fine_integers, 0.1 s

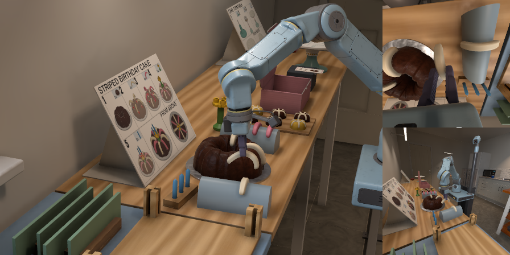R 467 420 122, -14 -1 -99, -13 99 1, 17. Base. Camera 124 1935 753, 29 -89 -35, -95 -32 4
46689,42021,12180,2004,-29891,69,1671,0,0,0

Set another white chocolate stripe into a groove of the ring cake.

47533,41326,12458,5285,-29092,491,1380,-1,-17,0
